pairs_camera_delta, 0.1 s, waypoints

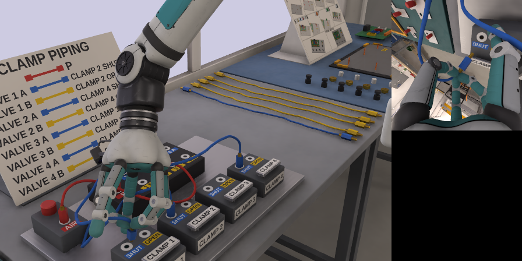R -96 148 673, -4 98 -20, 100 2 -7, 1, tips 0 -8 133, 89 -29 145, 5 7 132, -6 6 132, -90 -29 145. Base. Camera 558, -1 -89 -45

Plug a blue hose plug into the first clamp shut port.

position x=-15 y=+1 z=+15 rotation rx=+0.1 ry=+0.1 rz=+0.1 grip=-1 thumb thumb_x=+0 thumb_y=+5 thumb_z=-4 index index_x=-1 index_y=+0 index_z=+0 middle middle_x=-2 middle_y=-4 middle_z=-3 ring ring_x=+4 ring_y=-3 ring_z=-3 little little_x=+0 little_y=+0 little_z=+0 | base forward=+0 left=+1 turn_left=+0.0
